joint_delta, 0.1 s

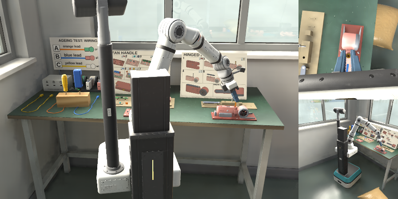R joints 64 16 111 -24 31 -134, 259 -518 108, -2 -44 -90, -100 4 0, 11. Torso joints 358. Base. Camera -1085 115 682, 92 -11 -37, -12 -99 -1

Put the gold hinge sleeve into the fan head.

R499504503495493507498 B500500500
